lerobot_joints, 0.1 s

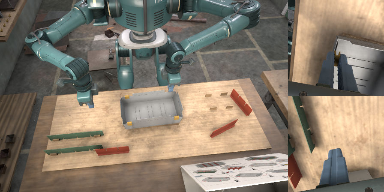R joints 80 50 -73 97 -96 100 -47, 485 -260 152, 0 -1 -100, -100 -5 0, 0. L joints 106 30 -111 111 -81 73 -11, 402 89 120, 0 0 -100, 100 3 0, 8. Torso joints 366. Base. Camera 979 -67 833, -60 3 -80, 9 100 -2
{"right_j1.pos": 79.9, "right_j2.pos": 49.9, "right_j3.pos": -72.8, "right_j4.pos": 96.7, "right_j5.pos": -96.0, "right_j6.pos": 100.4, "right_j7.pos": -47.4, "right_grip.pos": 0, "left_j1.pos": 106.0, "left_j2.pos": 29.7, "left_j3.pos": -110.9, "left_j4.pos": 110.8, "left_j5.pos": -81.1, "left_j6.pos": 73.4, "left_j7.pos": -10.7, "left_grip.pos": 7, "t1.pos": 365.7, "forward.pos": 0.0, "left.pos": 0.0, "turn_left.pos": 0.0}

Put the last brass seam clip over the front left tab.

{"right_j1.pos": 79.9, "right_j2.pos": 49.9, "right_j3.pos": -72.8, "right_j4.pos": 96.7, "right_j5.pos": -96.1, "right_j6.pos": 100.4, "right_j7.pos": -47.3, "right_grip.pos": 0, "left_j1.pos": 104.7, "left_j2.pos": 29.5, "left_j3.pos": -111.7, "left_j4.pos": 111.2, "left_j5.pos": -82.8, "left_j6.pos": 72.1, "left_j7.pos": -9.5, "left_grip.pos": 0, "t1.pos": 365.6, "forward.pos": 0.1, "left.pos": -0.1, "turn_left.pos": 0.0}
